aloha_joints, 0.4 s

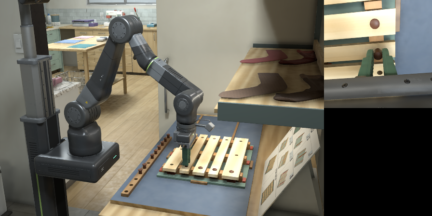R joints 10 40 82 0 58 -10, 560 -157 76, 0 0 -100, -1 -100 0, 15. Torso joints 444. Base. Camera 858 -1387 685, -29 91 -30, 96 30 -2
[0.179, 0.705, 1.428, -0.001, 1.007, -0.172, 0.14, 0.444, 0.000, 0.000, 0.000]

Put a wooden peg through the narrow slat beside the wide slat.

[0.176, 0.721, 1.433, -0.002, 0.988, -0.170, 0.00, 0.444, 0.000, 0.000, 0.000]
